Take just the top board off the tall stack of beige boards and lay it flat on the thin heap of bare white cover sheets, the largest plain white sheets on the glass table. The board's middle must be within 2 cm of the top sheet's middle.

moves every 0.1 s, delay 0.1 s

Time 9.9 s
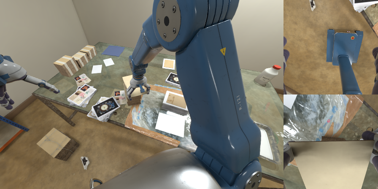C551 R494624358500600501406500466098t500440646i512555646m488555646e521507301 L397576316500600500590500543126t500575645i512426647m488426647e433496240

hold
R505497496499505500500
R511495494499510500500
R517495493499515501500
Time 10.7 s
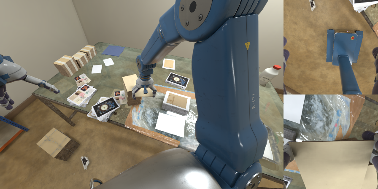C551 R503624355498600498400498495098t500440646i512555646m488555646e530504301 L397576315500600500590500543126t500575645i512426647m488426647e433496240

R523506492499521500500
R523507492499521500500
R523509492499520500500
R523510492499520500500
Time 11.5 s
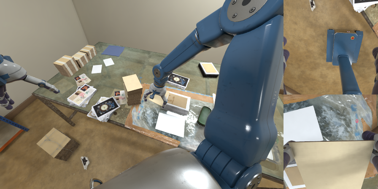C551 R519631349494600495412497547098t500440646i512555646m488555646e556507309 L397576316500600500590500543126t500575645i512426647m488426647e433496240

R521516491499521500500
R521517492498521500500
R520517492498520499500
R519518491499520499500
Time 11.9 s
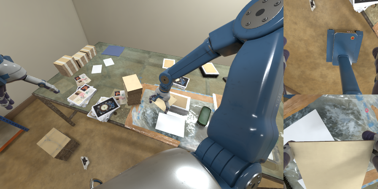C551 R526639347492600495432498573098t500440646i512555646m488555646e569514313 L397576316500600500590500543126t500575645i512426647m488426647e433496240

R518519491499521499500
R517520491499521500500
R516520491498521500500
R515521490498521500500
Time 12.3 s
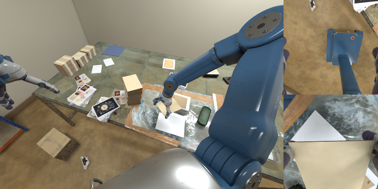C551 R531648345490599496456499590098t500440646i512555646m488555646e579523317 L397576316500600500590500543126t500575645i512426647m488426647e433496240

R515521491498520500500
R513521491499520500500
R512521492499520500500
R511521491499520500500
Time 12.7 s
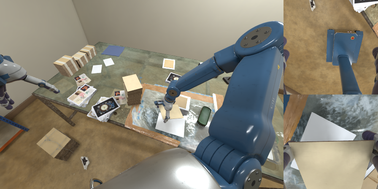C551 R535657344488599497483501599098t500440646i512555646m488555646e584531319 L397576316500600500590500543126t500575645i512426647m488426647e433496240

R510521491499520500500
R508521491499520500500
R507522491498519500500
R506520491498517500500
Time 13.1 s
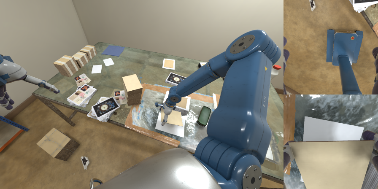C551 R536666344487599498511503599098t500440646i512555646m488555646e583537323 L397576316500600500590500543126t500575645i512426647m488426647e433496240

R505517491499514500500
R504516490500508500500
R504515489500503500500
R504510489
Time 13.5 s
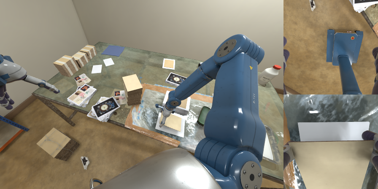C551 R537674343486599499528505596098t500440646i512555646m488555646e578541327 L397576316500600500590500543126t500575645i512426647m488426647e433496240

R503503490
hold
hold
R506503489501500499500
R509507489501501499500
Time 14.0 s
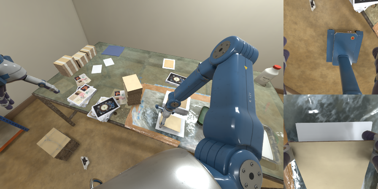C551 R537676343486599499529505596098t500440646i512555646m488555646e576542329 L397576316500600500590500543126t500575645i512426647m488426647e433496240

R510511489501501498500
R509512490501501498500
R505511490
R503508490
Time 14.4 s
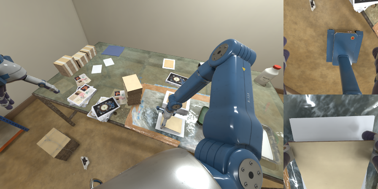C551 R540680343488599501530503595098t500440646i512555646m488555646e576545330 L397576316500600500590500543126t500575645i512426647m488426647e433496240

hold
R501502491
hold
hold
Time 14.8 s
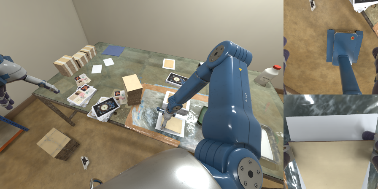C551 R540682343488599501530503595098t500440646i512555646m488555646e575546330 L397576316500600500590500543126t500575645i512426647m488426647e433496240

hold
hold
R502501491t500504501i500497501m500496501
Rt500501500i500500501m500500501
Rt500498500i500502500m500502500
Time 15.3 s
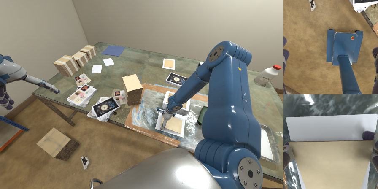C551 R540682343488599501530503595099t500439646i512555647m488556646e575546331 L397576316500600500590500543126t500575645i512426647m488426647e433496240

Rt500496500i500504500m500504500
Rt500490500i500512500m500511500
Ri500514499m500513499
Rt500495500i500509500m500508500
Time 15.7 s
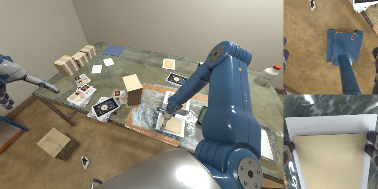C551 R540682343488599501530503595110t500434646i512561647m488561647e575546331 L397576316500600500590500543126t500575645i512426647m488426647e433496240

Ri500502500
Rt500501500
Rt500501500
R501498491
R502491491
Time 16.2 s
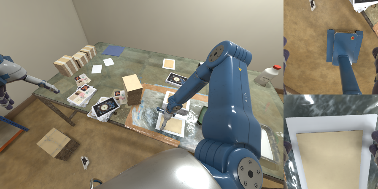C551 R540682343488599501530503595122t500430646i512569647m488569647e575546331 L397576316500600500590500543126t500575645i512426647m488426647e433496240

R501477492
R500461494
R497450494
R493447494
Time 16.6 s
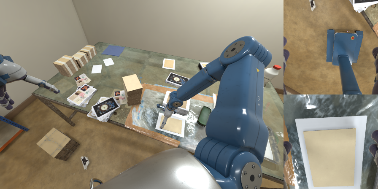C551 R539670343488599501531503595122t500430646i512569647m488569647e583542325 L397576315500600500590500543126t500575645i512426647m488426647e433496240

R491452496
R492463497
R496477497
R501489495
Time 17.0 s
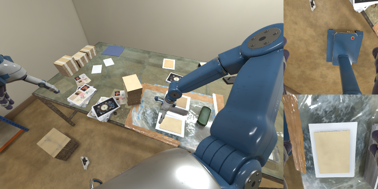C551 R534653344488599502530502595122t500430646i512569647m488569647e588531318 L397576316500600500590500543126t500575645i512426647m488426647e433496240

R505497494
hold
hold
hold
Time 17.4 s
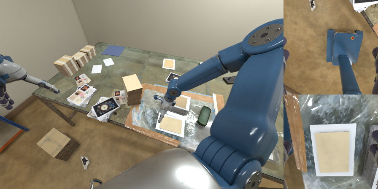C551 R533652345488599501530502595122t500430646i512569647m488569647e586529317 L397576316500600500590500543126t500575645i512426647m488426647e433496240

hold
Ri500501500
Rt500498500i500502500m500502500
Rt500496500i500504500m500504500
Rt500496500i500504500m500504500
Rt500497500
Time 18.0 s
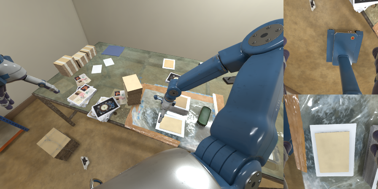C551 R533652345488599501530502595125t500429646i512571647m488570647e586529317 L397576316500600500590500543126t500575645i512426647m488426647e433496240

hold
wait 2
R512504492500500499500t500506500i500494500m500494500
R518509490500500498500t500512500i500488500m500488500
R524515487499500497500t500511500i500488500m500488500
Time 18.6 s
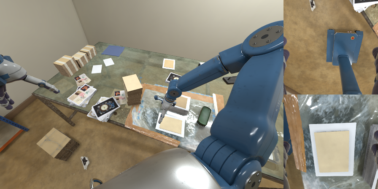C551 R534653344489599502530502595125t500428646i512570647m488570647e588530317 L397576316500600500590500543126t500575645i512426647m488426647e434496240

R528519487499500496500t500510500i500489500m500489500
R530521487499500495500t500507500i500496500m500496500
R530523487499499495500t500506500i500496500m500496500
R528523487499499495500t500505500i500496500m500496500
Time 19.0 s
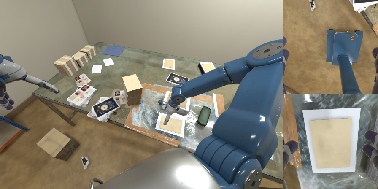C551 R543661342494600501530501596101t500441646i512559647m488559647e597540316 L397576316500600500590500543126t500575645i512426647m488426647e433496240

R526524488499500495500t500499499i500496500m500496500
R523526489499500496500t500500499i500497500
R520527491499500497500t500498500i500500499m500499500
R515524492t500505500i500495500m500495500
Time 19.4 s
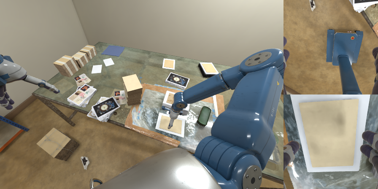C551 R551673339499600500529500596095t500442645i512555647m488555647e599548318 L397576316500600500590500543126t500575645i512426647m488426647e433496240

R510518493500500499500t500502500i500499500m500499500
R507513494t500507500i500495500m500496500
R505508495t500500499i500501500m500502500
Rt500499500
